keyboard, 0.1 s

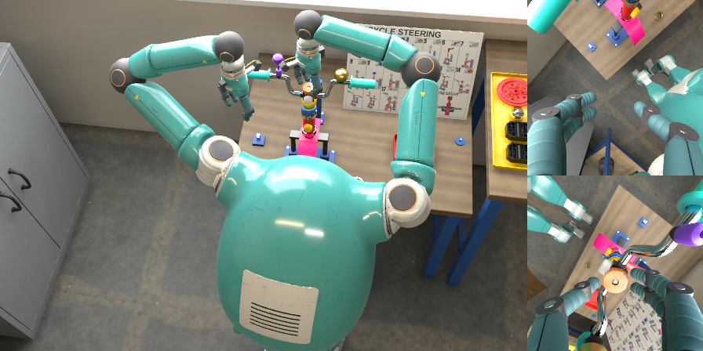R 38 1323 1100, 0 100 0, -43 0 90, 43, tips 0 -31 146, 12 29 146, -12 29 146. L -153 1283 1000, 0 100 0, 58 0 -81, 52, tips 0 35 146, 12 -34 146, -12 -34 146. Base. Camera 1704, -6 85 52, 100 7 0

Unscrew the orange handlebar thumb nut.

R> f1 x10
